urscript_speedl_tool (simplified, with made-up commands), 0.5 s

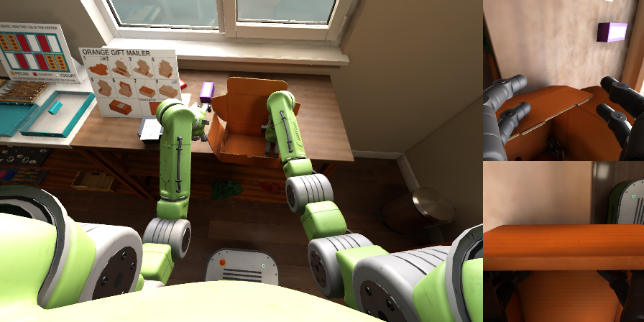R 131 680 479, 0 100 0, -10 0 -99, 84, tips 18 -49 146, 18 50 146, -18 50 147, -18 -50 146. L -146 541 498, 8 77 64, 9 -64 76, 84, tips 19 50 147, 18 -50 147, -18 -49 147, -18 50 146. Base. Head 4 59. Camera 697, 0 86 52, 100 0 0

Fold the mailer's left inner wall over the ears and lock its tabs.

right: speedl(in_tool([0.000, 0.000, 0.000, 0.00, 0.00, 0.00]), a=5)
right: rq_move(115)
right: set_thumb([0.000, 0.000, 0.000])
right: set_index([0.000, -0.002, 0.000])
right: set_middle([0.000, 0.000, 0.000])
right: set_ring([0.000, 0.000, 0.000])
left: speedl(in_tool([-0.138, 0.028, 0.020, 0.06, 0.00, 0.00]), a=5)
left: rq_move(84)
left: set_thumb([0.000, 0.000, 0.000])
left: set_index([0.000, 0.000, 0.000])
left: set_middle([0.000, 0.002, 0.000])
left: set_ring([0.000, 0.000, 0.000])
set_base([0.000, 0.000, 0.000])
set_head([0.00, 0.00])
